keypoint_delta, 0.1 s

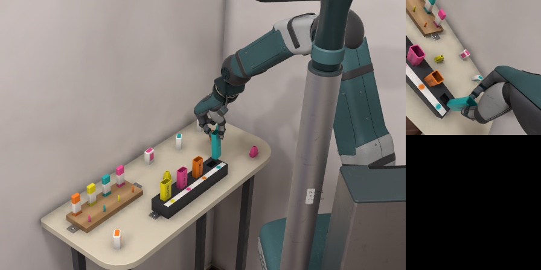R 65 957 1426, 28 96 5, -81 21 55, 6, tips 15 32 124, 16 61 126, 7 44 68. Base. Camera 1083, 2 56 83, 100 -3 0

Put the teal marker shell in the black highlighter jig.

R500500494482505491493502487t500505499i501495499m500500500 B500500500
